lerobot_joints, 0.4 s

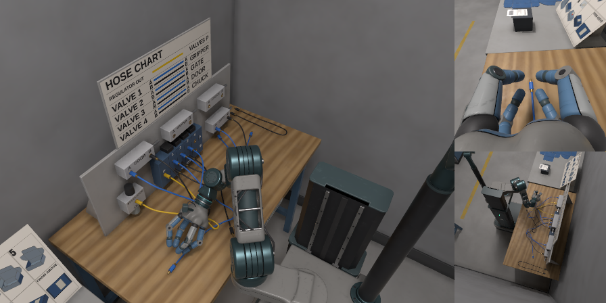R joints 76 63 35 121 -63 50 42, 116 -430 107, 81 -6 -58, -46 -67 -58, 38, tips 0 -28 157, 28 0 157, 0 28 158, -29 0 157. Torso joints 581. Base. Camera 557 41 1146, -62 -39 -69, -54 84 1
{"j1.pos": 76.5, "j2.pos": 63.1, "j3.pos": 34.6, "j4.pos": 121.1, "j5.pos": -63.1, "j6.pos": 50.2, "j7.pos": 41.5, "grip.pos": 24, "thumb_x.pos": 0.0, "thumb_y.pos": -28.4, "thumb_z.pos": 157.4, "index_x.pos": 28.2, "index_y.pos": 0.0, "index_z.pos": 157.3, "middle_x.pos": 0.0, "middle_y.pos": 28.5, "middle_z.pos": 157.7, "ring_x.pos": -28.6, "ring_y.pos": 0.0, "ring_z.pos": 157.4, "t1.pos": 580.8, "forward.pos": 0.0, "left.pos": 0.0, "turn_left.pos": 0.0}

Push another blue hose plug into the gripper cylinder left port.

{"j1.pos": 74.0, "j2.pos": 60.7, "j3.pos": 40.7, "j4.pos": 118.4, "j5.pos": -58.7, "j6.pos": 47.8, "j7.pos": 36.8, "grip.pos": 24, "thumb_x.pos": 0.0, "thumb_y.pos": -28.6, "thumb_z.pos": 157.5, "index_x.pos": 28.5, "index_y.pos": 0.0, "index_z.pos": 157.4, "middle_x.pos": 0.0, "middle_y.pos": 29.0, "middle_z.pos": 157.7, "ring_x.pos": -29.4, "ring_y.pos": 0.0, "ring_z.pos": 157.7, "t1.pos": 580.9, "forward.pos": -0.1, "left.pos": 0.0, "turn_left.pos": 0.0}
